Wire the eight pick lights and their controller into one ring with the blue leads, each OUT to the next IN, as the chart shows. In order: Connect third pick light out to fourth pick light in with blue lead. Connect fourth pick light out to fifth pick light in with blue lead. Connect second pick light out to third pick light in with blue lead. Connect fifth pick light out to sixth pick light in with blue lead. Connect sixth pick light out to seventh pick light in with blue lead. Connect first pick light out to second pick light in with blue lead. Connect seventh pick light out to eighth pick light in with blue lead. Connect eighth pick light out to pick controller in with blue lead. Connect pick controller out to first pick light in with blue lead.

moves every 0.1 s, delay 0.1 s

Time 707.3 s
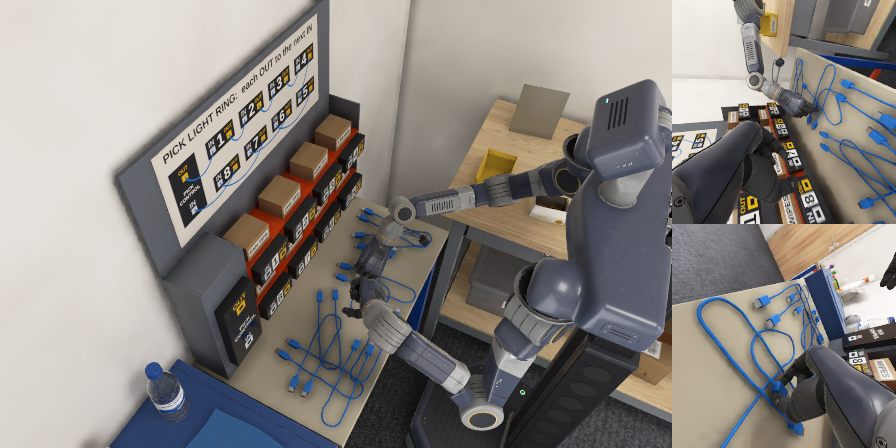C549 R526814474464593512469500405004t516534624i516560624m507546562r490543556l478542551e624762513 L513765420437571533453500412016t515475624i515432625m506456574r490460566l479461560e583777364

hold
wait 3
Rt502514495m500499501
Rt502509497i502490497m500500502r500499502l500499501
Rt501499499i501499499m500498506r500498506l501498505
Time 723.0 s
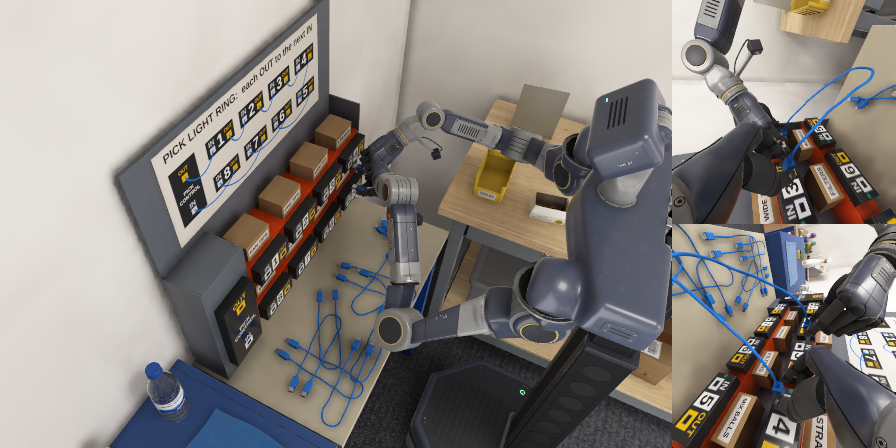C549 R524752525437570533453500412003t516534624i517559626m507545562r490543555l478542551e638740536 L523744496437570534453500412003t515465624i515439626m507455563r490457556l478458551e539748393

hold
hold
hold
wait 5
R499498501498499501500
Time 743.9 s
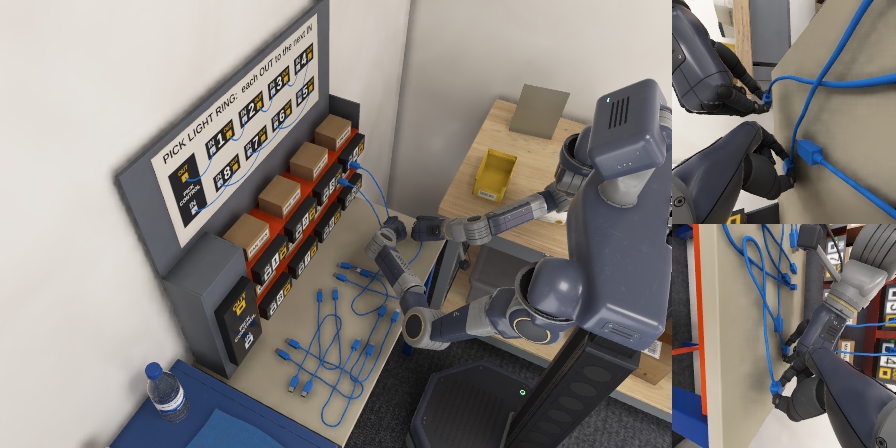C549 R571808512496571570400501493003t515534625i517559626m507545563r490543555l478542550e670764511 L544815516467570563411500454007t515468624i515436626m506457574r490460566l479461560e557763401

Lt500495500i501508499
Lt500496499i501508498r500500499
Lt502483493i504520492m500500498r500500497l500499498
Rt504517494r500500501l501500501 Lt504471487i506531485m500500497l501500497
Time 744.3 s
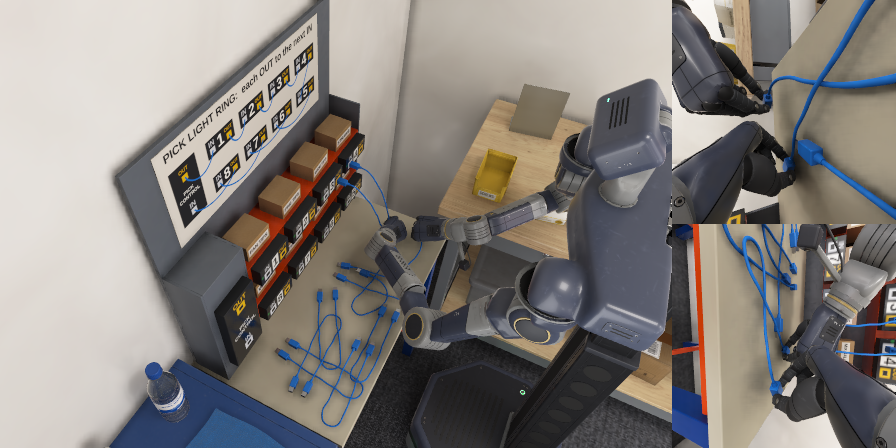C549 R571808512496571570400501493003t515534625i517559626m507545563r490543555l478542550e670764511 L544815516467570563411500454003t515466625i515439626m506457574r490460566l479461560e557763401

Lt504466483i507535481m500500497r500500497l501500497
Re498498505 Lm500500497r500500497l501500497
Re492492516 Lm500500497r500500497
Re485486526 Lt505468484m500500497r500500497l500500498
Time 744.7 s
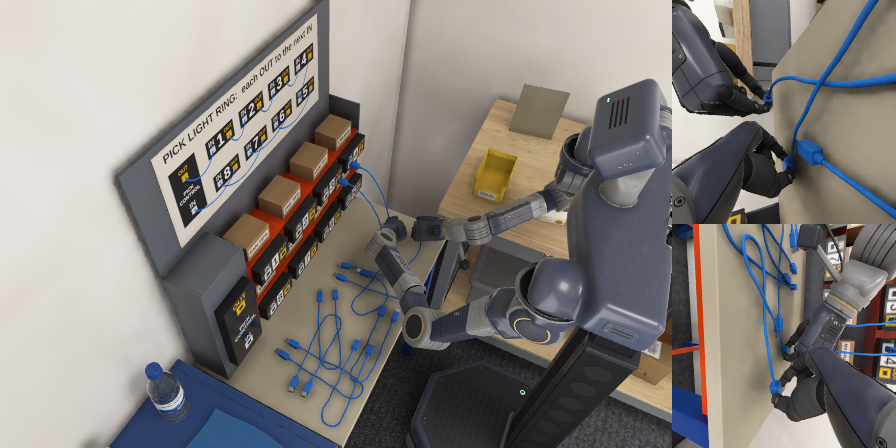C549 R571808512496571570400501493003t517534624i517560626m507545563r490543556l478542551e670764512 L544815516467570563411500454001t514464624i516440626m507457570r490460562l479461556e557763401

Re481482528 Lm500500497r500500497l500500498
Re480481527
Re478480526 Lm500500497r500499497l500499498
Re476479524
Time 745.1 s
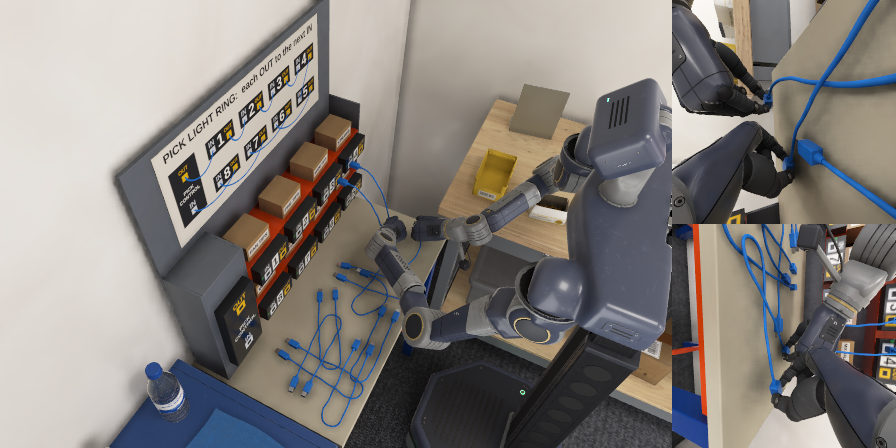C549 R571808513496571570400501493003t517534624i517560626m507545563r490543556l478542551e662757523 L544815516467570563411500454001t515464624i516440626m507456567r490460559l479461553e557763401

Re474478522 Lm500500497l500499498
R501498500500498500500t501516494e480478519 L501499499499498500500
R502493502500494500500e494478516 L503494501497495499500m500499498r499499499l500499499
R503488504500490500500 L505487504496491498500t505470486i506533483e492494500
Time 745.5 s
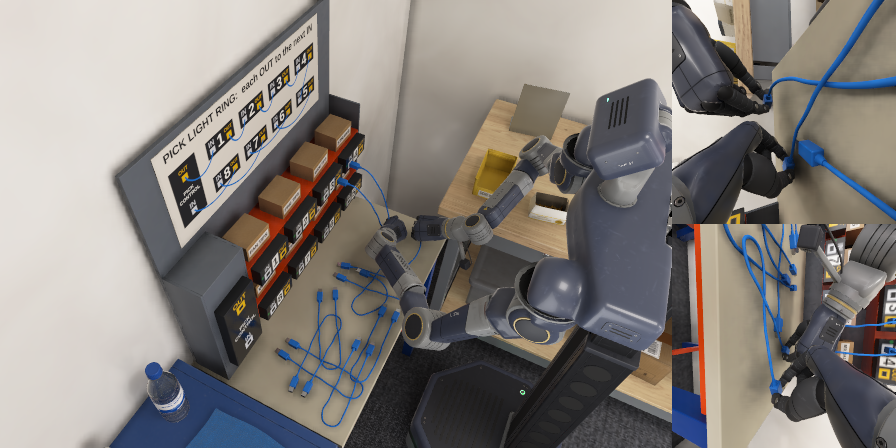C549 R571808513494571570401501490003t517534624i517560626m507545563r490543556l478542551e653747533 L544815516466571562412500452001t515464624i516440626m507456564r490459557l478460551e557763401

R505484507500485500500 L505479506496487498500t504477491i505526489m500499498l500499499
R506481508500482500500 L505477506497484498500t503485495i503518493r500499499l500499499
R506481508500481500500 L503478506499482500500t502484495i504519493
R505481508500481500500 L500479507501482502500i503519493r500498499
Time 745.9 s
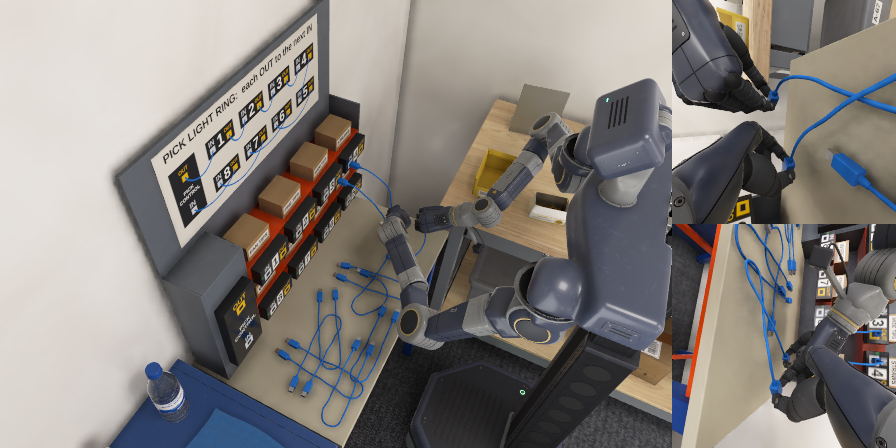C549 R572801516478571567405501467003t516534624i517560626m507545563r490543556l478542551e658732540 L545807518457575550424499435003t515465624i516440626m507455562r490458556l478458551e554761401

R503481508500481500500 L499479507503482502500m500500501
R501482508500481501500t502519493i503479491 L497480507503482502500
R500482508500482501500t502518494i503481492 L495483506502483502500t502479492i504522491
R499482508500483500500t502521492i503478490 L492485507502486502500t502481493i504520492
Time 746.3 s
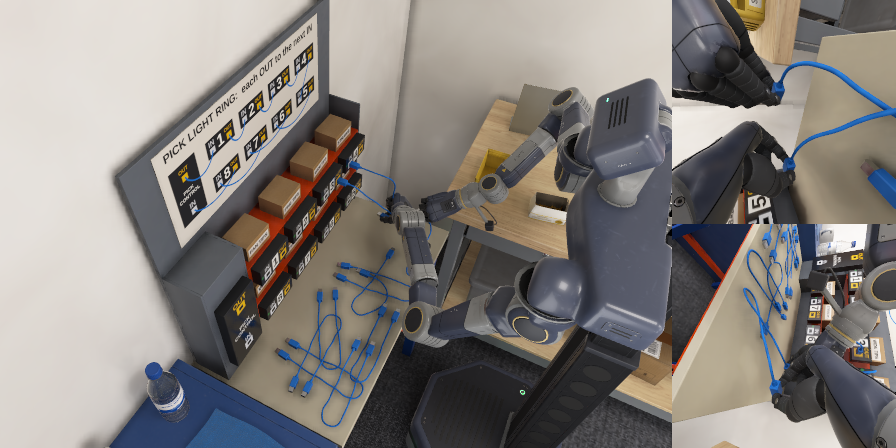C549 R572793520459571558419500442003t516534624i517559626m507545563r490543556l478542551e666714543 L544799521443572539444499417003t515466624i516441626m507455563r490457555l478458550e557762403

R497481508500486500500t502516495i501483494 L489487508501491501500t502482494i503520493
R491478509500489500500t502518494i500481492 L482489509500496501500t502483494i503519493
R482470513500491500500t503516495i499483493 L475490510
R475465514500492500500 L473493509501500500500
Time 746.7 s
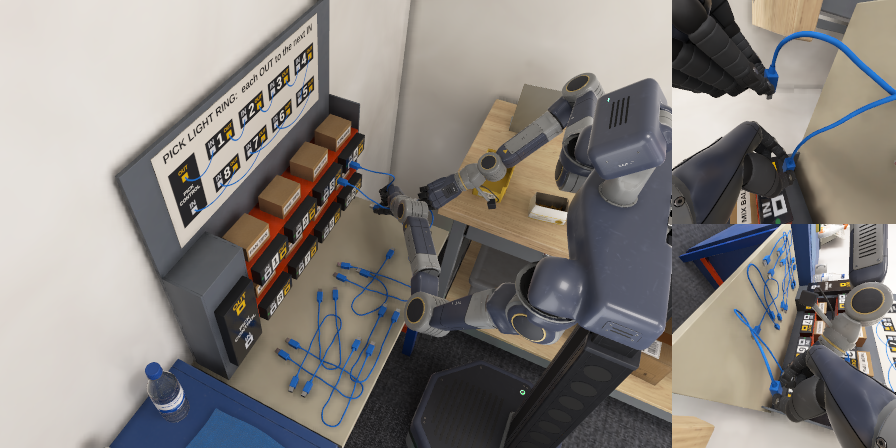C549 R569784524449571549432501427003t516534624i517559626m507545563r490543556l478542551e671702542 L537794525437571532453499411003t514466624i516441626m507455563r490457555l478458550e558760409

R471465514500493500500i502484494 L475495503
R469465513500493501500 L479497497
R468465513500493501500e484487501 L482498493
R468466513500492501500 L487498493
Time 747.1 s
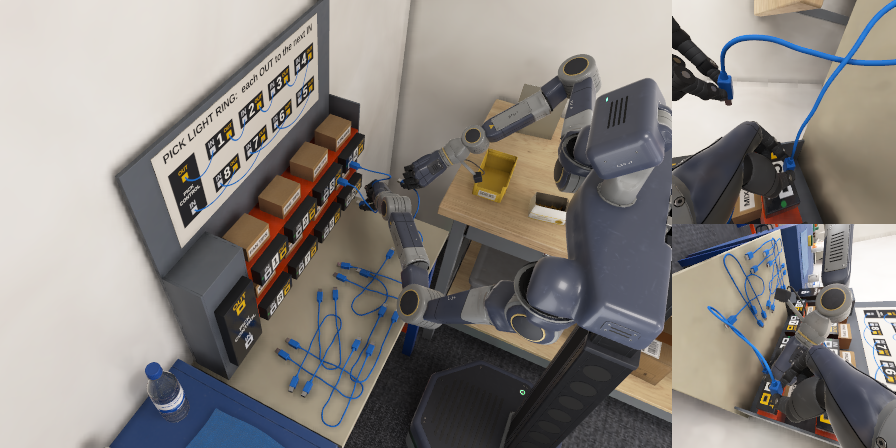C549 R556768530443571542440500420003t516533624i516559625m507545563r490543556l478542551e663689543 L527792527437571533453500411003t514466624i516441626m507455563r490457555l478458550e554756411

R467469514500492500500t502521492i503481492e483502503 L494499495
R468472514500493500500t502524491i504477490e482507504
R470477514500495501500t503527489i505474488e479508504
R473483513500496501500t504530487i506471486
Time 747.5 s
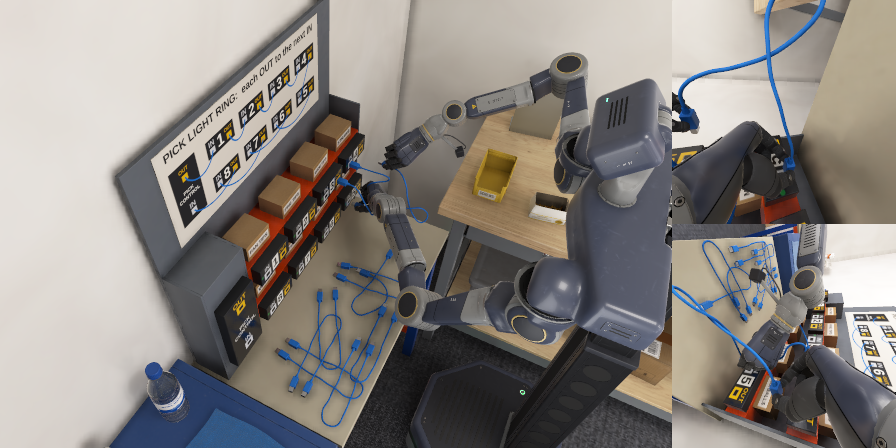C549 R541756537439571536449500414003t516534624i517559626m507545563r490543556l478542551e656688544 L524792526437571533453500412003t514466624i516441626m507455563r490457555l478458550e553755410

R477488510500497501500t504529488
R484492506500498501500t503521492i503479491m500501499r500500499l500500499
R493496502501499500500t503516494i503484494
Rt502517494
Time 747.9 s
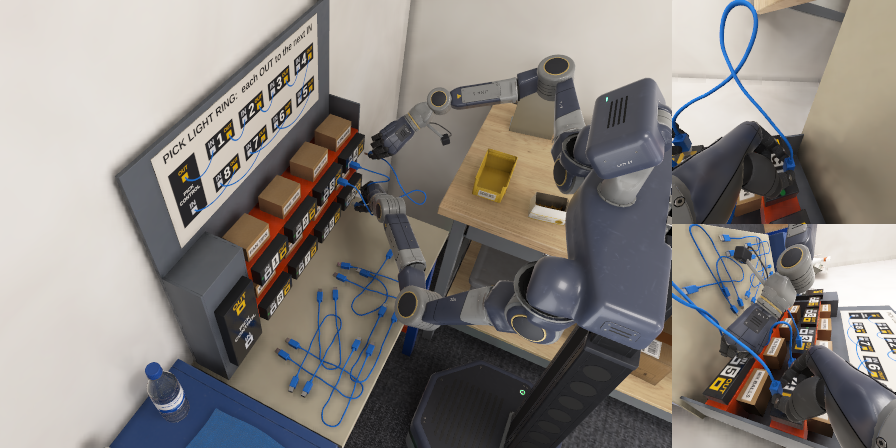C549 R532752541437571533453499412003t516534624i516559625m507545562r490543556l478542550e649690545 L524792526437571533453500412003t514466624i516441626m507455563r490457555l478458550e553755410

R501499499
hold
hold
hold
R500499498
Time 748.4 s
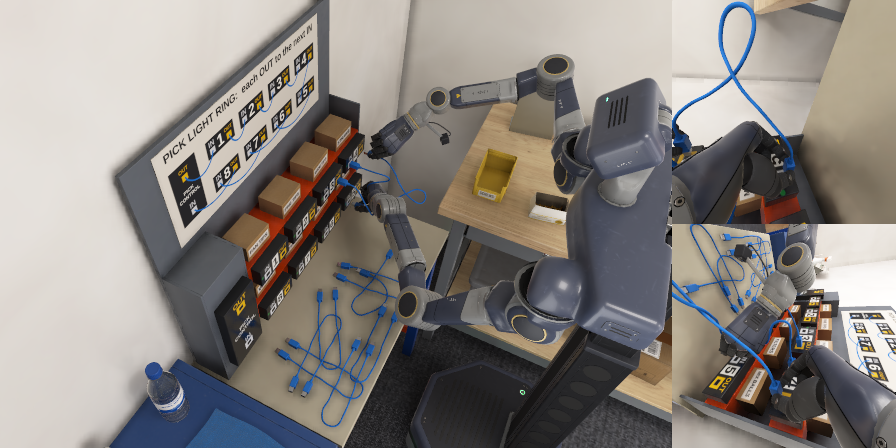C549 R532751541437570533453500412004t516534624i516559626m507546562r490543555l478542550e648690545 L524792526437571533453500411003t514466624i516441626m507455563r490457555l478458550e553755410

hold
hold
hold
L500499498
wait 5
R497496500499498499500
R494494501499496499500
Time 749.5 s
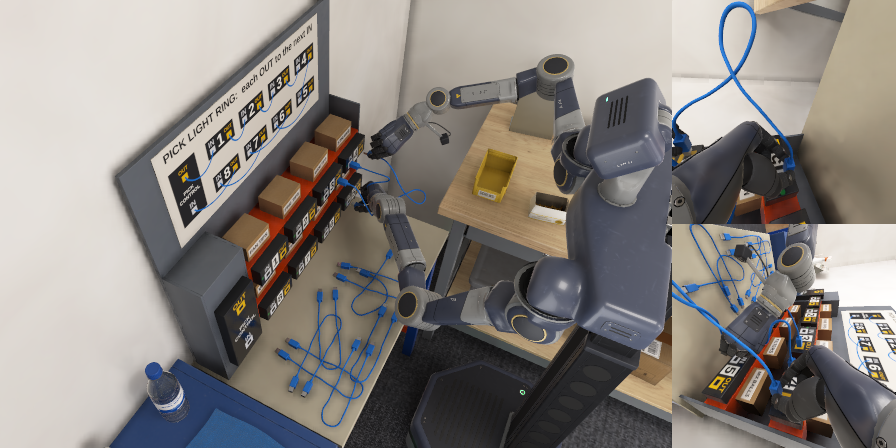C549 R532751541437571533453500412004t516534624i516559626m507546562r490543555l478542550e648690545 L524792525437571533453500411003t514466624i516441626m507455563r490457555l478458550e553755410

R495495500
hold
hold
R501499498
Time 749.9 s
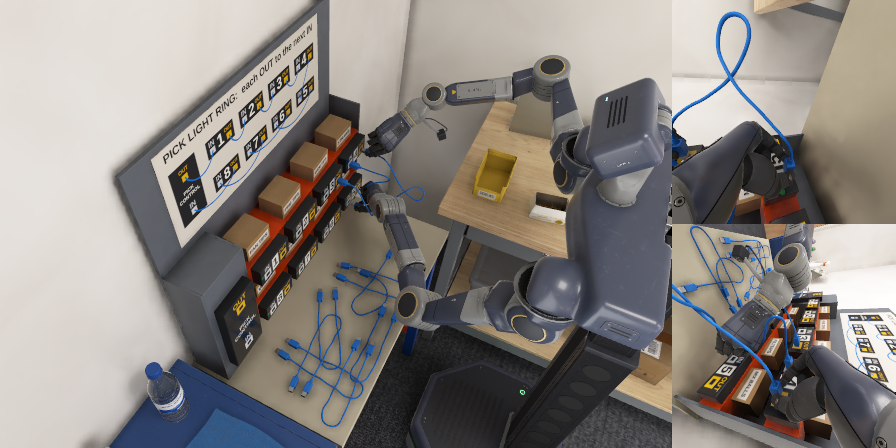C549 R530750542437571530456500410004t516534624i516559626m507546562r490543555l478542550e646691545 L524792525437571533453500411003t514466624i516441626m507455563r490457555l478458550e553755410

hold
hold
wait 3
Rt500517495m500499501l500500501
hold
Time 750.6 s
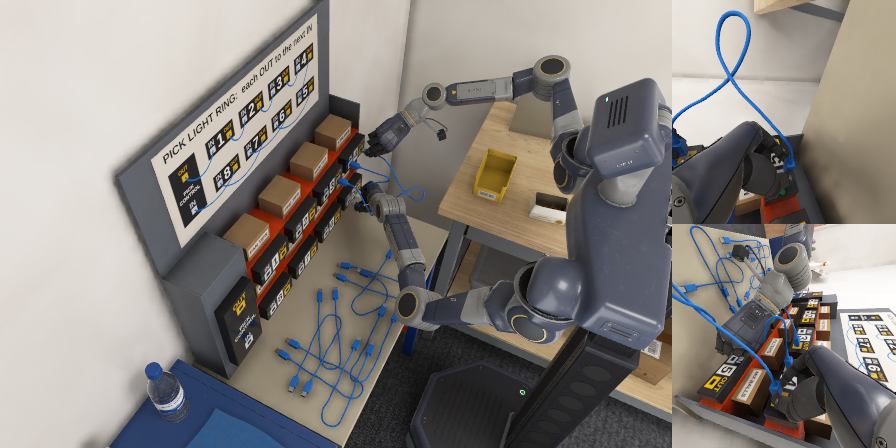C549 R530750542437571530456500410004t516534624i516559626m507546562r490543555l478542550e646691545 L524792525437571533453500411003t514466624i516441626m507455563r490457555l478458550e553755410

hold
hold
Rt503517494
hold
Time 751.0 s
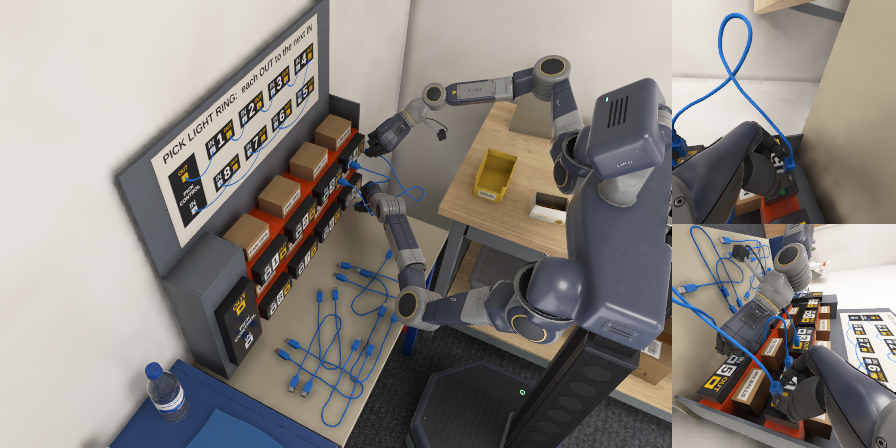C549 R530750542437571530456500410003t514534625i516559626m507545563r490543555l478542551e646691545 L524792525437571533453500411003t514466624i516441626m507455563r490457555l478458550e553755410

hold
hold
hold
hold
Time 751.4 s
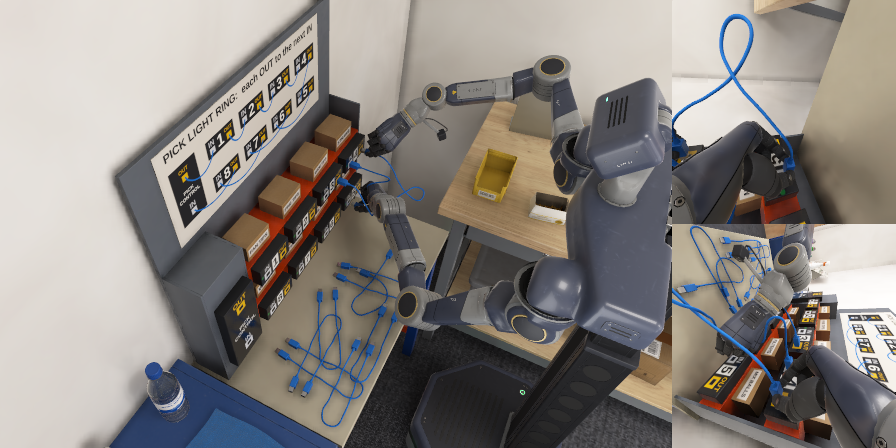C549 R530750542437571530456500410003t515534625i516559626m507545563r490543555l478542551e646691545 L524792525437571533453500411003t514466624i516441626m507455563r490457555l478458550e553755410

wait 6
R501499498499501500500
R501499498499502500500
R501499498499503500500
R501498498499503500500
